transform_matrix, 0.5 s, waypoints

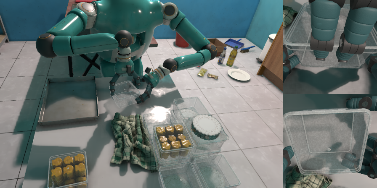R 476 -119 64, 10 2 -99, -24 97 0, 108, tips 0 -64 146, 12 60 147, -12 60 147. L 468 -77 22, 21 -87 -44, -97 -23 -1, 100, tips 0 62 145, 12 -56 147, -12 -55 147. Camera 1214 -335 642, -73 30 -62, 32 94 7
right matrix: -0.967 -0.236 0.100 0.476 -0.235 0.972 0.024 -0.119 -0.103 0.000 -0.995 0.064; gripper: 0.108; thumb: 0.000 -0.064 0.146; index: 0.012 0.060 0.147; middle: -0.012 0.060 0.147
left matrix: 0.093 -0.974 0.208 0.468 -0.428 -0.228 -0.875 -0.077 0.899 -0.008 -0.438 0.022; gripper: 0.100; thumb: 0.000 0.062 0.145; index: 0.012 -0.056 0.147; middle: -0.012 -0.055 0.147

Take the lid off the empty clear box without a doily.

right matrix: -0.966 -0.236 0.101 0.476 -0.235 0.972 0.025 -0.119 -0.104 0.001 -0.995 0.079; gripper: 0.093; thumb: 0.000 -0.044 0.148; index: 0.012 0.046 0.148; middle: -0.012 0.046 0.148
left matrix: 0.094 -0.974 0.208 0.468 -0.429 -0.228 -0.874 -0.076 0.898 -0.007 -0.439 0.022; gripper: 0.086; thumb: 0.000 0.041 0.147; index: 0.012 -0.040 0.147; middle: -0.012 -0.039 0.147
